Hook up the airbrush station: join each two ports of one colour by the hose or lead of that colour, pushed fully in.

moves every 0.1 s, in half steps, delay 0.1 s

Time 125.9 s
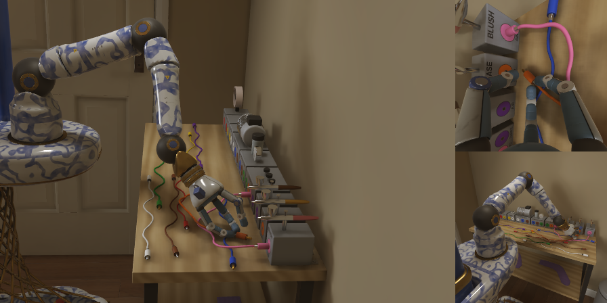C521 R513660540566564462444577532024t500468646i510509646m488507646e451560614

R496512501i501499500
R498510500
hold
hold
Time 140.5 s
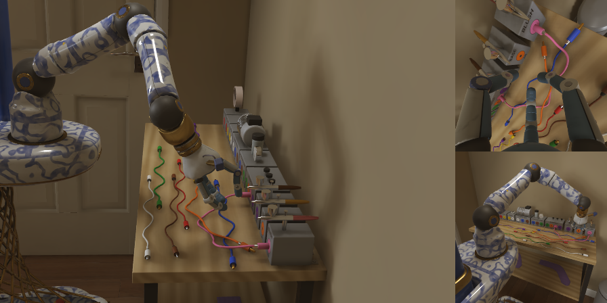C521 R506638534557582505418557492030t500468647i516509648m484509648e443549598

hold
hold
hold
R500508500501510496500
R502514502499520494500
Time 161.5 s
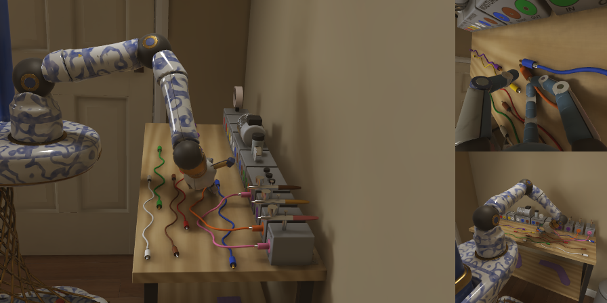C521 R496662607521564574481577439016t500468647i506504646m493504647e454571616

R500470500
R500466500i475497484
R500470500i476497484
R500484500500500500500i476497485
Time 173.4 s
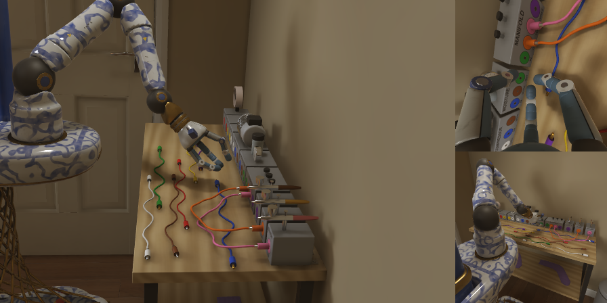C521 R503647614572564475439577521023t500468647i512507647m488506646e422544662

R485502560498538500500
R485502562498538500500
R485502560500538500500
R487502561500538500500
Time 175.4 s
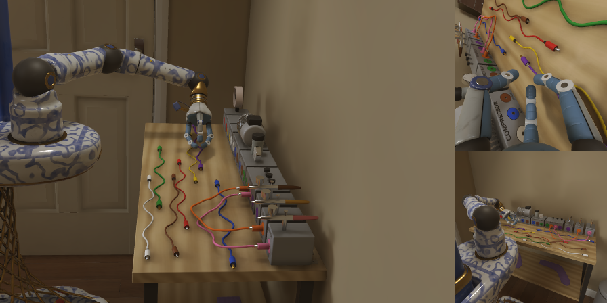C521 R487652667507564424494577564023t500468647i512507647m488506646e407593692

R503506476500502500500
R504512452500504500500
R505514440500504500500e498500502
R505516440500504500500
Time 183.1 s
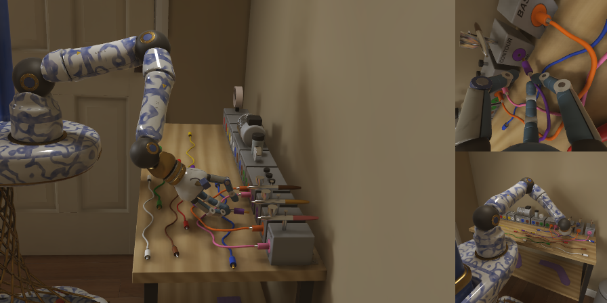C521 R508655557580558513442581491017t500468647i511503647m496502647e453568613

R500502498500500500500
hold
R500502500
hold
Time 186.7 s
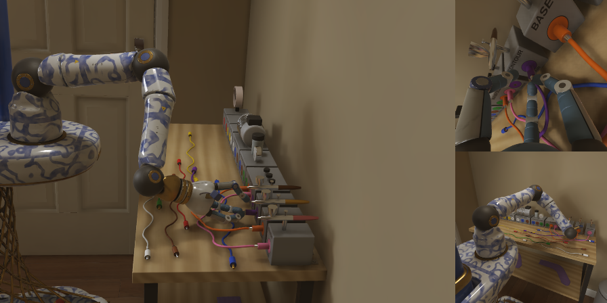C521 R516655556588539527463592489018t500468647i511505647m496505647e454578600

hold
R521504507
R523506507
R527508510
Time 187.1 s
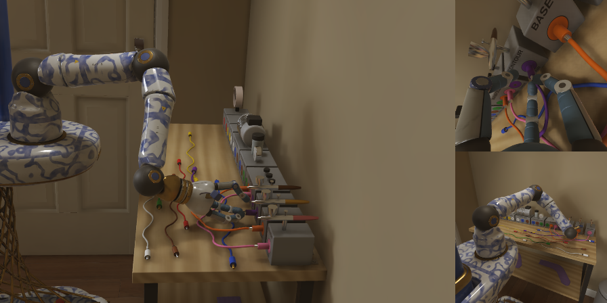C521 R516656556588539527463592489018t500468647i511505647m497505647e455578600

R530506511
R527504506
R529502506m514495493
R533502507
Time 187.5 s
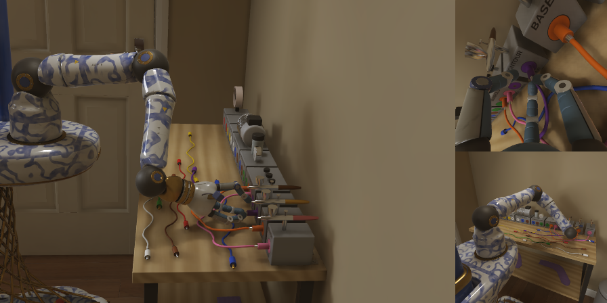C521 R518656557588539527463592489018t500468647i511505647m497505647e455578600

Rm515495494
R531504509501498496500
hold
hold
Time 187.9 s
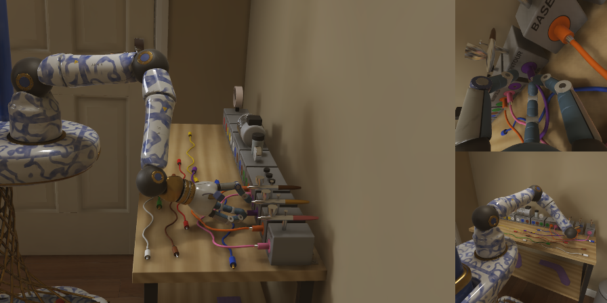C521 R518656557588539527463592489018t500468647i510506647m496506647e455579600

R519504506
R507504506
R501504504
R499504504
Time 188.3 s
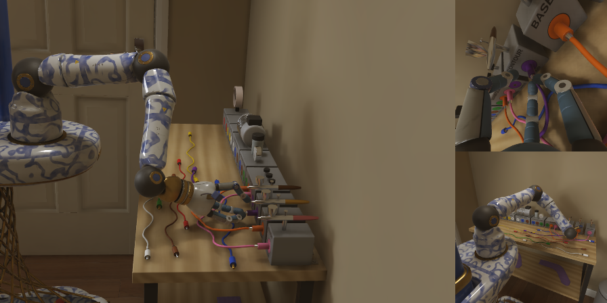C521 R516656557588538528463592489018t500468647i512505648m498505648e455578600

R503504503
hold
R506502501
hold
Ri499503499m498501499
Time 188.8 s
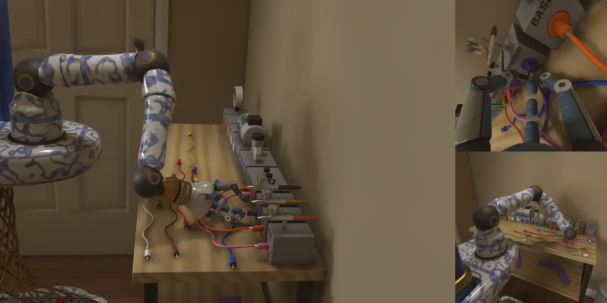C521 R516656557588538528464593489017t500468647i513504648m498504648e455578599

Rm489504501
Rm489504501
Rm494502498
Ri500501500m498500498
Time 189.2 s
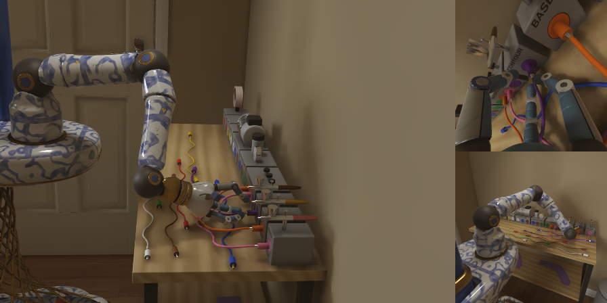C521 R516656557588538528464593489023t500468647i512506647m489507648e455578599

hold
hold
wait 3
R491480502500498500500
R482458508500494502500
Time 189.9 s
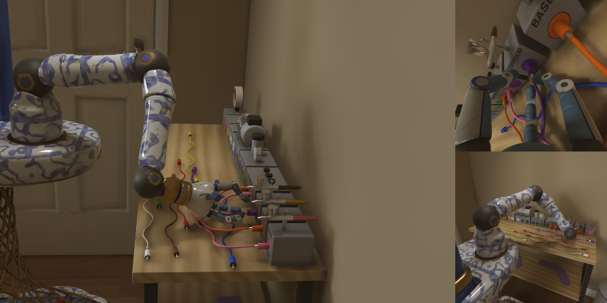C521 R516656557588538528464593489024t500468647i513506647m488506646e455578599

R475456523499482504500
R476470538499470506500
R478486546499466506500
R479494553497464505500
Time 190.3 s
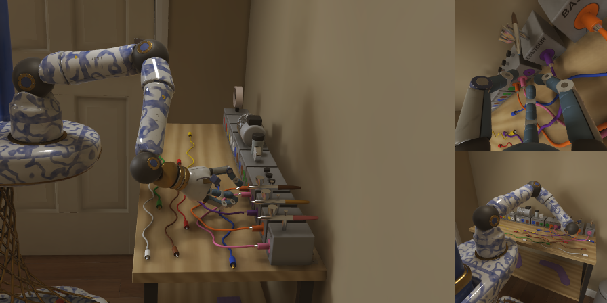C521 R511647564582541541463591482024t500468647i512507647m488506646e454572602

R480500555497462505500
R482502554497464505500
R482502554497464505500
R482500555495464505500e496482509
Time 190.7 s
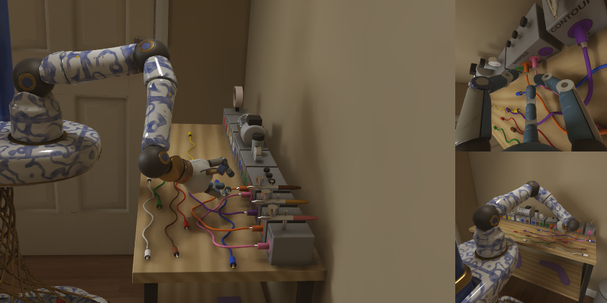C521 R506647576567545559466589470024t500468647i512507647m488506646e454572604

R482500557495464505500e493472505
R480500555495464505500e493472505
R482502555495462505500e492474507
R482502555495462503500e490470508
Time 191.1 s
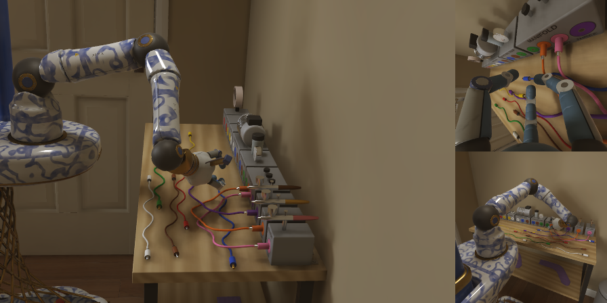C521 R502647589547550572472586458024t500468647i512507647m488506646e453569606

R482500557493464503500
R482500557493464503500
R484500558493464503500e495482523
R482502557493464503500e492476521
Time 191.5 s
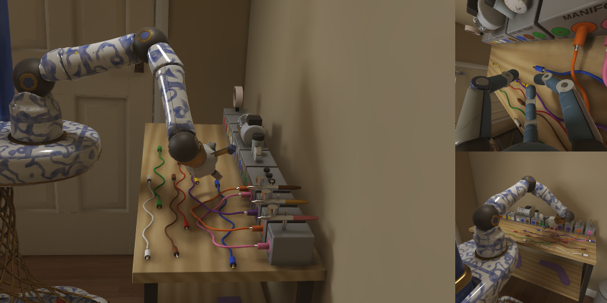C521 R497647602525555580484584447024t500468647i512507647m488506646e453566610

R482502555494464501500
R482504557494464501500
R482506557494464501500
R482510557494464501500e494486527
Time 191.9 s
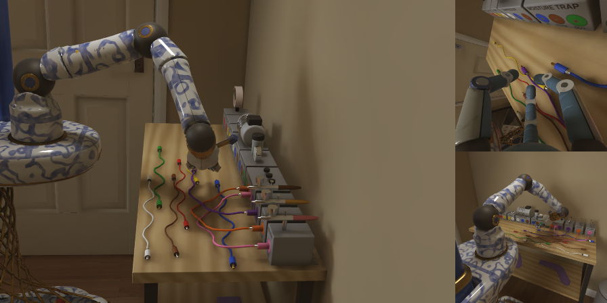C521 R493648614503559580498580441024t500468647i512507647m488506646e452563616

R482516555494466501500e493486525
R481518549492468498500e495496532
R483518543494474499500e496502536
R486516536496482499500
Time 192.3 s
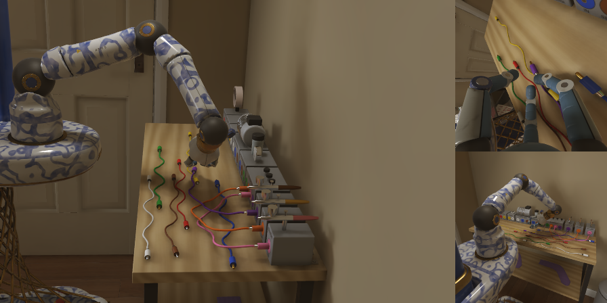C521 R488651626484564575514577438024t500468647i512507647m488506646e451563623

R492512519
R499506506500498500500
R500502500
hold
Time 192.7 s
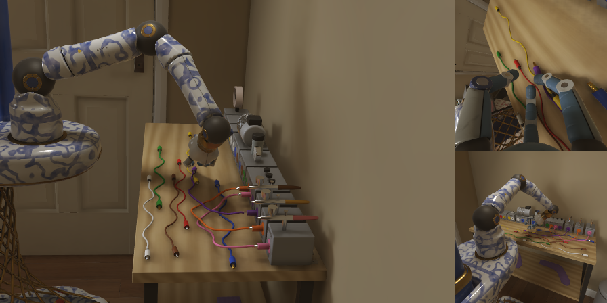C521 R486652630479564574517576438024t500468647i512507647m488506646e451564627

R500504500500498500500
R500518502500492500500
R499534506500486500500
R499540506500486500500
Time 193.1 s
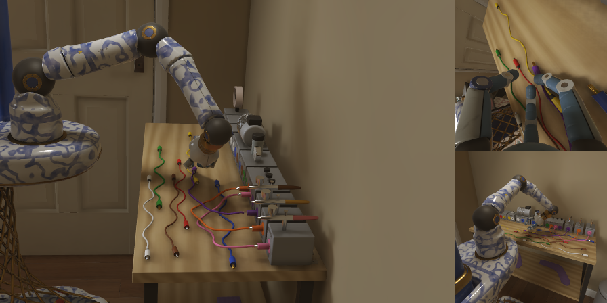C521 R486655630476564573520576439024t500468647i512507647m488506646e451565626

R499536504500488500500
R499528504500492500500
R500522502
hold
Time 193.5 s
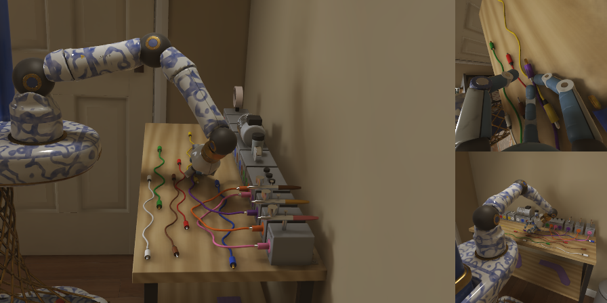C521 R486661631470564571524577441023t500468647i512507647m489505646e454572626

hold
Ri499501500
hold
Ri496499500m507499499
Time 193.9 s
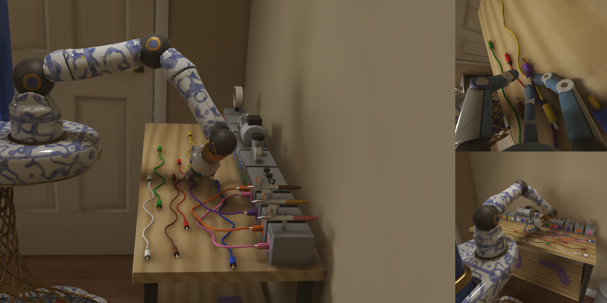C521 R486662631471564571525577441022t500468647i512506647m489503645e454572626

Ri487494495
hold
Ri490495496
hold
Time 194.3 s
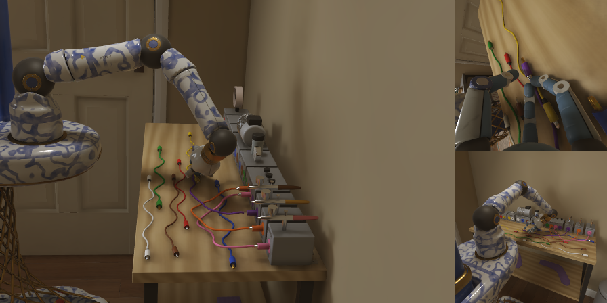C521 R486662631471564571524576440016t500468647i507504646m492500645e454572626

hold
hold
hold
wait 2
R500486500
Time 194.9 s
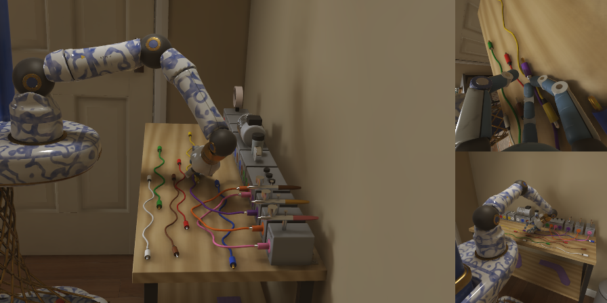C521 R486662631471564571524576440016t500468647i506503646m491500645e454572626

R500470500
R500464500
R500470500
R500482500
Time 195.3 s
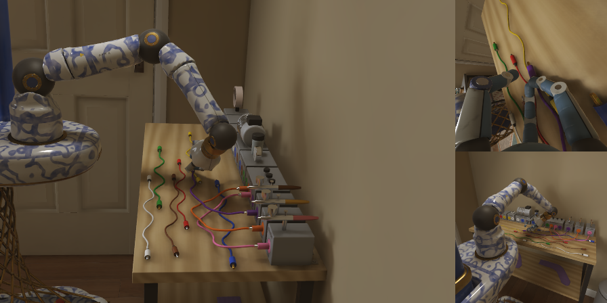C521 R486657631471564571524576440013t500468647i503502645m492501645e453568626

hold
hold
hold
Ri506505501m497505501
Ri507505502
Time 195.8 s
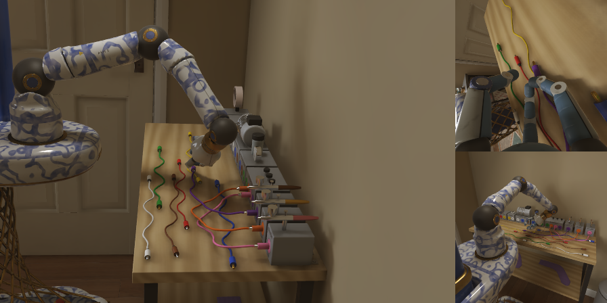C521 R486654631471564571524576440014t500468647i504501645m492501646e452567627

Ri507504502
Ri504502501
Rm499501500
hold
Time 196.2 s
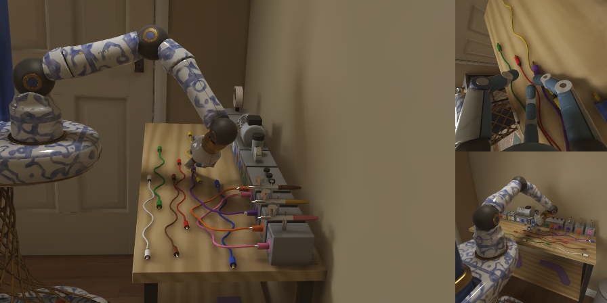C521 R486654631471564571524576440023t500468647i511506647m489506647e452567626

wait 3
R504482489
R509466475500504500500e491466474
R506478471500516500500e491464467
R504498472500524500500e493476476
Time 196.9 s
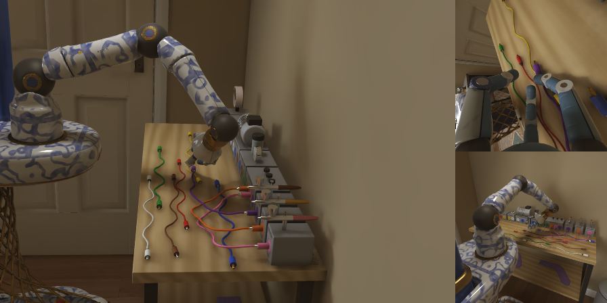C521 R487650628472565571524576440023t500468647i511507647m488507647e451564624

R503514478500524500500e497490487
R501516484500518500500
R500512490
hold
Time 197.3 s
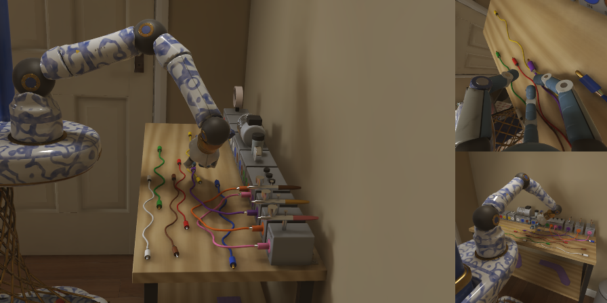C521 R488651624483564575514577437023t500468647i511507647m488507647e451562620

hold
hold
R497510524500508500500
R494518546500516500500
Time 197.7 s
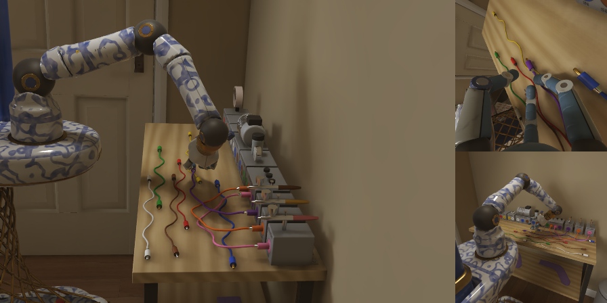C521 R488652623485564575513576437023t500468647i511507647m488507647e451562620

R493526554500518500500
R492530545500516500500
R494530527500514500500
R500526510500510500500
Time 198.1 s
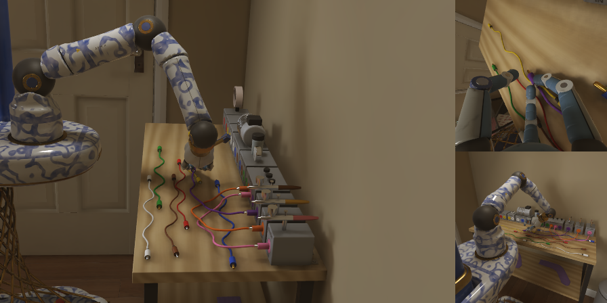C521 R487657634494564577505577436023t500468647i511507647m488507647e450560625

R510518500500510500500
R520508500500514500500
R526502501500514500500
R526502501498514500500
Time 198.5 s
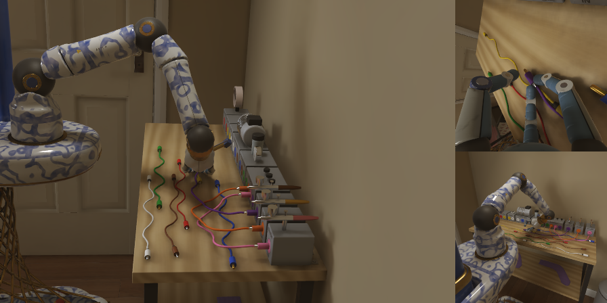C521 R490660635501564577499577436024t500468647i511507647m488507647e450561625

R526502502498514500500
R526502502500514498500
R527502500500514498500
R525502499500514500500
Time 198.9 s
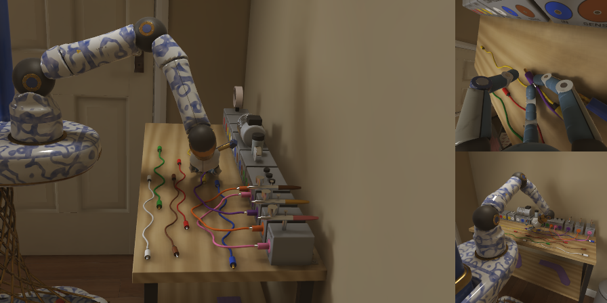C521 R496660635509564576492577436024t500468647i511507647m488507647e450561625

R514502493m501500500
R503502484
R496502479
R496504481e501498496
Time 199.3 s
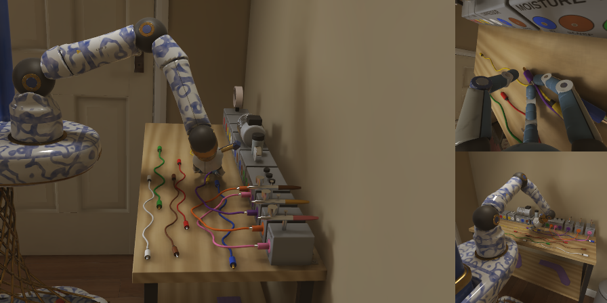C521 R498660632513564576489577437023t500468647i511507647m488507647e450561624

R497504483e500500498
R498504489
R497504493
Rm499500500
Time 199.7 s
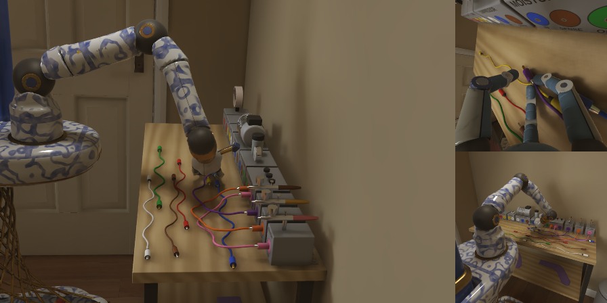C521 R498660630513564576489577437023t500468647i511507647m489506647e451562623

hold
hold
hold
Ri492496497m508496497
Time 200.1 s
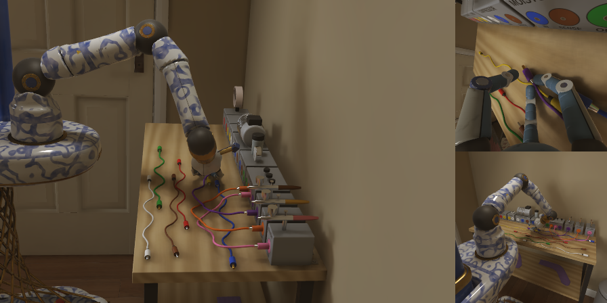C521 R498660629513564576489577437023t500468647i511507647m488506646e451562623

hold
Ri494496498m507497498
hold
hold
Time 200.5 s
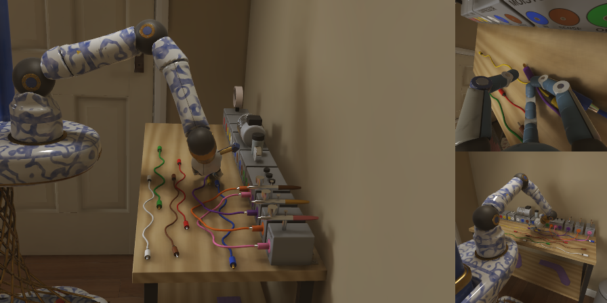C521 R498660629513564576489577437015t500468647i507503645m493503645e451562623

hold
hold
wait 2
R500484500
R500468500
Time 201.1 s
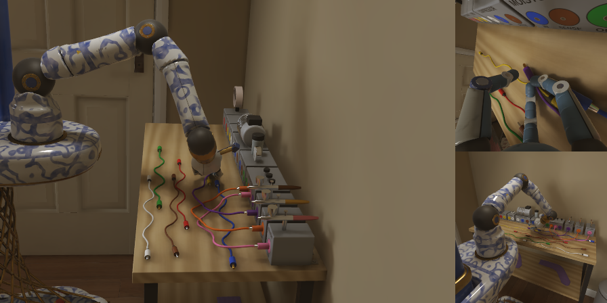C521 R498660629512564576489577437015t500468647i507503646m494502645e451562623

R500464500
R500472500
R500484500
hold
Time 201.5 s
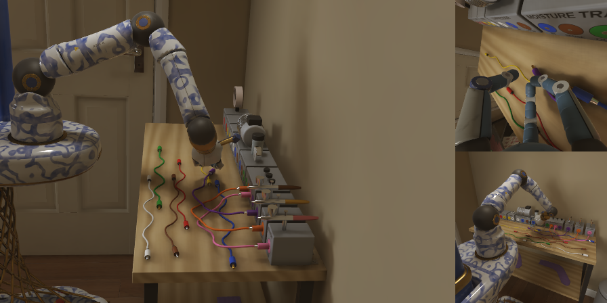C521 R498653629513564576489577437015t500468647i507503646m494502645e449557623

hold
R500502500
Ri505504501m495504501
hold
hold
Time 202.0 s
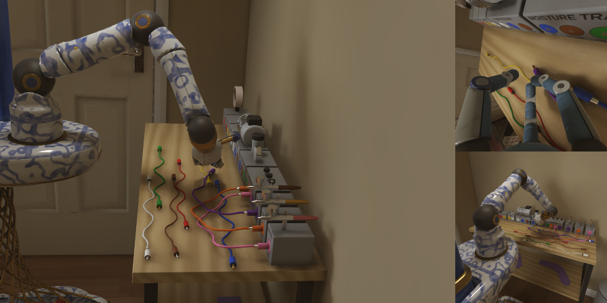C521 R498652629513564576489577437018t500468647i509504646m492504645e448557623

hold
hold
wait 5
Rt500513499i506504500m493504500
hold
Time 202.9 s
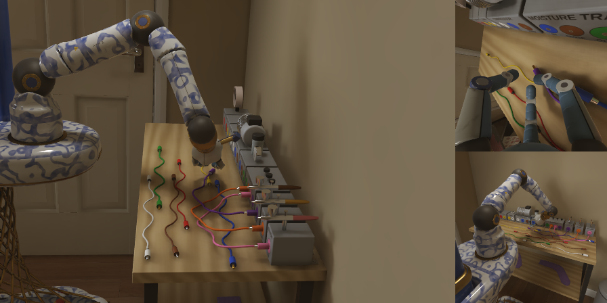C521 R498652629513564576489577437023t500468647i512507647m488506646e448557623

hold
Rt500503500
hold
Ri501500500
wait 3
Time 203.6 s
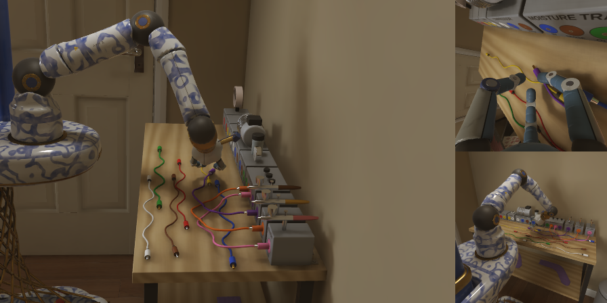C521 R498652629513564576489577437025t500481646i518510647m482510646e448557623

R494500478500510500500
R488496459500518500500
R486496452500518500500
R488498459500514500500
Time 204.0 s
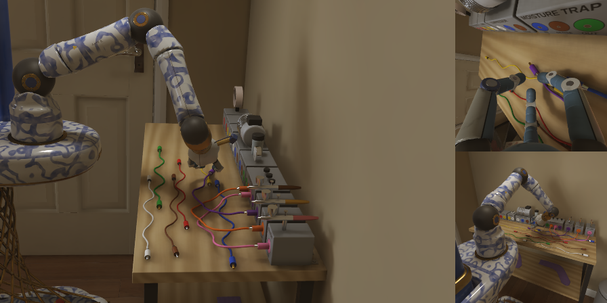C521 R496652623519564574484577438025t500481647i518510647m482510646e448555621

R495500476
hold
hold
R500502500
R500504502
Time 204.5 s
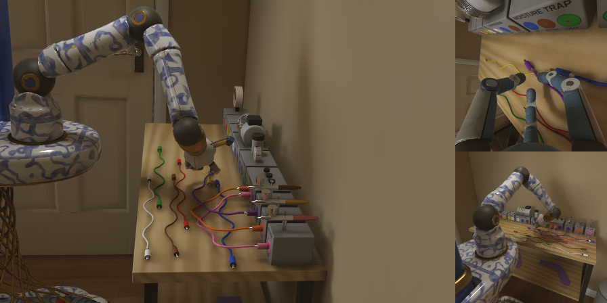C521 R495651619522564574481577439025t500481647i518510647m482510646e447554619

R503510513500502500500
R506516528500504500500
R509520535500504500500e498500526
R509520535500504500500
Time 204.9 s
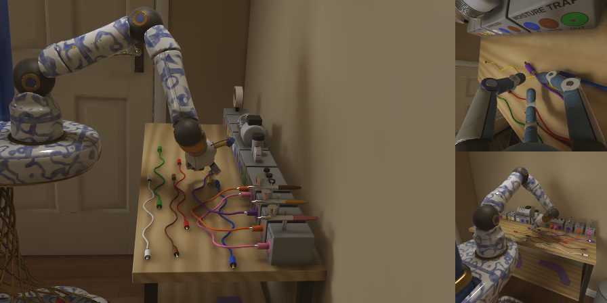C521 R496653623524564573480577439025t500481647i518510647m482510646e447554620

R508524530500504500500
R507528526498504500500
R506530520498504500500
R505528515
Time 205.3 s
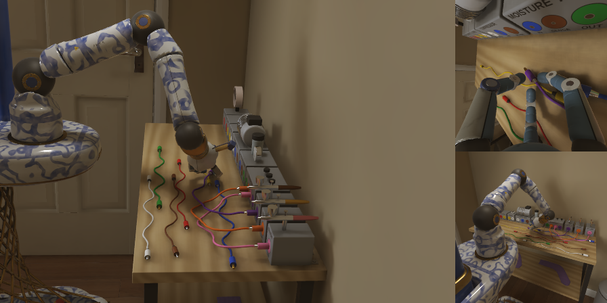C521 R498658629525564572478576439025t500481647i518510647m482510646e448556624

R505520513
R505510515
Ri500502501m500501501
Ri501504501
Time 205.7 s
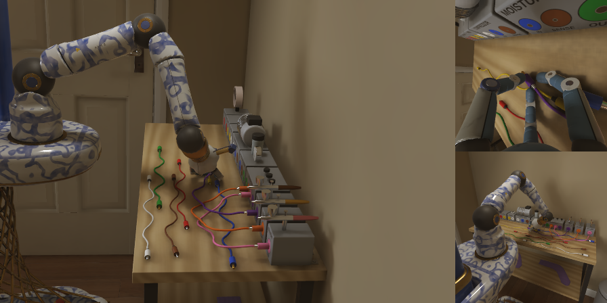C521 R499661632526565572478576439023t500481647i518509646m482509646e449559626

Ri501506502
Ri502508502
Ri503509502
Ri503510502
